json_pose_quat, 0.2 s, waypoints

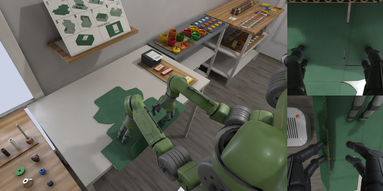R 476 -71 874, 14 16 -98, 99 2 14, 48, tips 19 -32 146, 18 32 146, -18 32 146, -18 -30 147. L 547 88 817, 11 0 -99, -1 100 0, 126, tips 18 74 147, 18 -74 147, -18 -73 147, -18 73 147. Base. Camera 114 461 1703, 47 -50 -72, -71 -71 3
{"right": {"position": [0.476, -0.071, 0.874], "rotation": [0.005, -0.692, -0.714, -0.104], "gripper": 0.048, "thumb": [0.019, -0.032, 0.146], "index": [0.018, 0.032, 0.146], "middle": [-0.018, 0.032, 0.146], "ring": [-0.018, -0.030, 0.147]}, "left": {"position": [0.547, 0.088, 0.817], "rotation": [0.054, -0.003, 0.999, 0.001], "gripper": 0.126, "thumb": [0.018, 0.074, 0.147], "index": [0.018, -0.074, 0.147], "middle": [-0.018, -0.073, 0.147], "ring": [-0.018, 0.073, 0.147]}, "base": [0.000, 0.000, 0.000]}

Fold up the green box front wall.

{"right": {"position": [0.467, -0.103, 0.901], "rotation": [0.046, -0.652, -0.749, -0.110], "gripper": 0.051, "thumb": [0.019, -0.033, 0.146], "index": [0.018, 0.034, 0.146], "middle": [-0.018, 0.033, 0.146], "ring": [-0.018, -0.028, 0.146]}, "left": {"position": [0.543, 0.090, 0.802], "rotation": [0.053, 0.003, 0.999, 0.000], "thumb": [0.019, 0.074, 0.147], "index": [0.018, -0.070, 0.148], "middle": [-0.018, -0.074, 0.146], "ring": [-0.018, 0.074, 0.146]}}
